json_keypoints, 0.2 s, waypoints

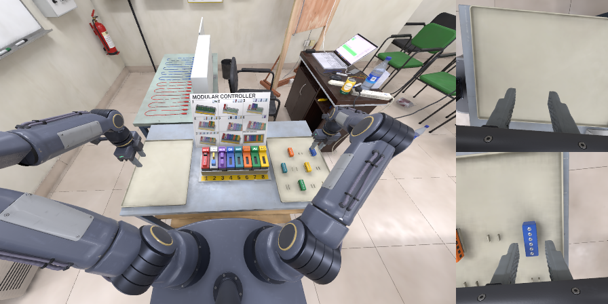R 533 -509 65, 0 1 -100, 0 -100 -1, 34. L 412 357 181, 0 0 -100, 100 0 0, 42. Base. Head -2 54. Camera 46 -3 729, 58 -2 -81, -4 -100 0
{"right": {"points": [533.9, -509.5, 185.4, 533.6, -482.0, 65.5, 533.4, -535.8, 65.3]}, "left": {"points": [412.0, 357.4, 300.6, 443.3, 357.1, 180.7, 380.9, 357.4, 180.6]}, "base": [0.0, 0.0, 0.000], "head": [-0.039, 0.949]}

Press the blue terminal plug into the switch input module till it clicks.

{"right": {"points": [534.0, -508.6, 185.9, 533.8, -481.3, 66.0, 533.6, -535.1, 65.8]}, "left": {"points": [412.1, 357.3, 300.6, 443.4, 357.0, 180.6, 381.0, 357.3, 180.6]}}
